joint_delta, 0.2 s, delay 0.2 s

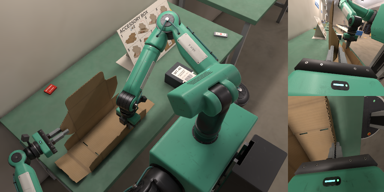R joints 106 17 -119 121 -89 63 10, 415 -25 909, 1 -1 -100, -100 -1 -1, 3. L joints 35 45 -31 88 142 -79 -82, 571 213 1017, -15 -99 0, -99 15 -3, 15. Torso joints 637. Base. Camera -57 426 2017, 38 -46 -80, -77 -64 0

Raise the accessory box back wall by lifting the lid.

R499501499500497499503497 L454514513574485608515499 B500500500
